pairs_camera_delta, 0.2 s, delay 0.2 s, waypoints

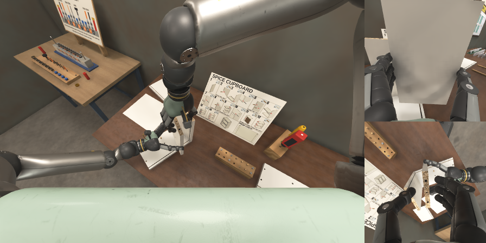R -10 2 489, 0 53 85, -94 29 -19, 39, tips 0 -30 145, 23 28 146, 0 27 146, -23 28 147. L -33 62 644, 94 -30 18, 35 79 -51, 126, tips 0 77 144, 23 -71 146, 0 -70 146, -23 -70 146. Base. Head 0 57. Camera 774, 0 -54 -84

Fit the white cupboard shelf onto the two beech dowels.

R: position x=-1 y=+31 z=+43 grip=+1 thumb thumb_x=+0 thumb_y=+0 thumb_z=+0 index index_x=+0 index_y=+0 index_z=+0 middle middle_x=+0 middle_y=+0 middle_z=+0 ring ring_x=+0 ring_y=+0 ring_z=+0 | L: position x=-1 y=+0 z=-1 rotation rx=+0.1 ry=-0.7 rz=+0.4 grip=-11 thumb thumb_x=+0 thumb_y=-55 thumb_z=+6 index index_x=+0 index_y=+23 index_z=+5 middle middle_x=+0 middle_y=+29 middle_z=+5 ring ring_x=+0 ring_y=+29 ring_z=+4 | base forward=+0 left=+0 turn_left=+0.0
